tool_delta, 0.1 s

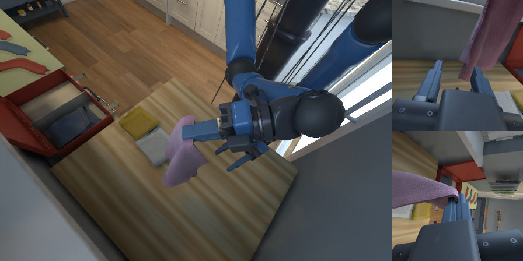R 25 317 157, -90 44 0, -44 -90 0, 3. L 144 482 162, -84 10 -54, -54 -1 84, 49. Base. Camera 1483, 11 88 46, 99 -12 0

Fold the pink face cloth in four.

R500500500500500500497 L500500500
